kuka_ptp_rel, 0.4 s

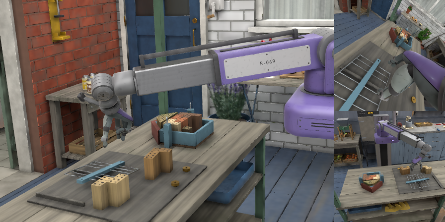R joints -28 84 215 -31 -95 124, 698 230 146, 14 8 -99, -5 -100 -8, 79, tips 15 0 122, 24 94 122, 7 94 123, -9 31 78, -18 32 70. Torso joints 710. Base. Camera -116 1520 674, 41 -87 -28, -91 -42 -5

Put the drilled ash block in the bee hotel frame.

PTP_REL {A1 -7.65, A2 -0.73, A3 22.8, A4 2.15, A5 -8.44, A6 4.07}
GRIP(79.3)
